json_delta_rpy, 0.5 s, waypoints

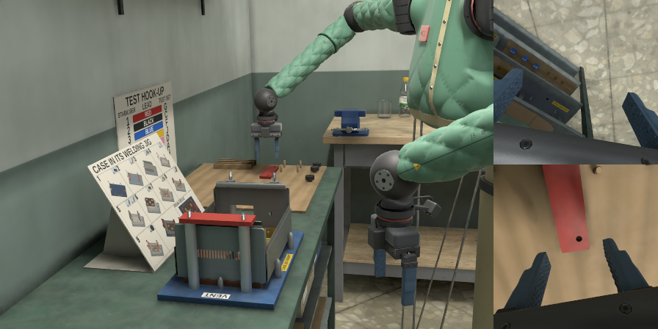R 448 -679 93, 0 0 -100, -94 34 0, 59. L 454 454 103, 0 0 -100, 0 100 0, 110. Base. Camera 871 1358 583, -16 -96 -24, -98 18 -4

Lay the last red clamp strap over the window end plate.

{"right": {"position": {"x": -17.1, "y": -49.0, "z": -45.6}, "rotation": {"roll": -0.2, "pitch": 0.0, "yaw": -4.4}}, "left": {"position": {"x": 0.4, "y": -0.4, "z": 0.0}}}
